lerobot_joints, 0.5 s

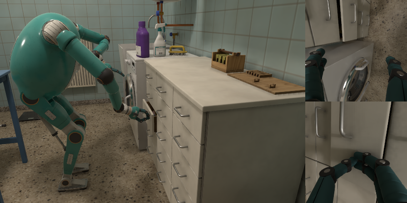R joints 69 28 -106 63 -36 -49 136, 568 -102 496, 84 22 -49, 47 13 87, 0, tips 0 -6 144, 12 3 146, -12 1 144. L joints 80 59 -96 144 14 -90 110, 372 152 715, 56 -2 -83, -82 4 -56, 126, tips 0 75 146, 12 -74 147, -12 -74 147. Torso joints 392. Base. Camera 298 -1531 1133, 20 92 -34, 98 -21 -1
{"right_j1.pos": 68.8, "right_j2.pos": 28.4, "right_j3.pos": -105.7, "right_j4.pos": 62.7, "right_j5.pos": -35.7, "right_j6.pos": -49.0, "right_j7.pos": 135.6, "right_grip.pos": 0, "right_thumb_x.pos": 0.0, "right_thumb_y.pos": -6.4, "right_thumb_z.pos": 144.3, "right_index_x.pos": 11.5, "right_index_y.pos": 3.2, "right_index_z.pos": 146.0, "right_middle_x.pos": -11.5, "right_middle_y.pos": 1.0, "right_middle_z.pos": 144.1, "left_j1.pos": 80.4, "left_j2.pos": 59.0, "left_j3.pos": -96.4, "left_j4.pos": 143.7, "left_j5.pos": 13.7, "left_j6.pos": -90.3, "left_j7.pos": 110.5, "left_grip.pos": 100, "left_thumb_x.pos": 0.0, "left_thumb_y.pos": 75.1, "left_thumb_z.pos": 145.8, "left_index_x.pos": 11.5, "left_index_y.pos": -74.2, "left_index_z.pos": 146.8, "left_middle_x.pos": -11.5, "left_middle_y.pos": -73.6, "left_middle_z.pos": 147.0, "t1.pos": 392.0, "forward.pos": 0.0, "left.pos": 0.0, "turn_left.pos": 0.0}

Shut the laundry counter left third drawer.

{"right_j1.pos": 69.6, "right_j2.pos": 27.1, "right_j3.pos": -104.5, "right_j4.pos": 57.6, "right_j5.pos": -36.3, "right_j6.pos": -45.1, "right_j7.pos": 136.8, "right_grip.pos": 0, "right_thumb_x.pos": 0.0, "right_thumb_y.pos": -5.4, "right_thumb_z.pos": 143.3, "right_index_x.pos": 11.5, "right_index_y.pos": 3.1, "right_index_z.pos": 145.1, "right_middle_x.pos": -11.5, "right_middle_y.pos": 5.9, "right_middle_z.pos": 146.1, "left_j1.pos": 80.4, "left_j2.pos": 59.0, "left_j3.pos": -96.4, "left_j4.pos": 143.6, "left_j5.pos": 13.7, "left_j6.pos": -90.2, "left_j7.pos": 110.4, "left_grip.pos": 100, "left_thumb_x.pos": 0.0, "left_thumb_y.pos": 75.0, "left_thumb_z.pos": 145.8, "left_index_x.pos": 11.5, "left_index_y.pos": -74.5, "left_index_z.pos": 146.3, "left_middle_x.pos": -11.5, "left_middle_y.pos": -73.5, "left_middle_z.pos": 147.1, "t1.pos": 392.1, "forward.pos": 0.0, "left.pos": -0.2, "turn_left.pos": 0.0}
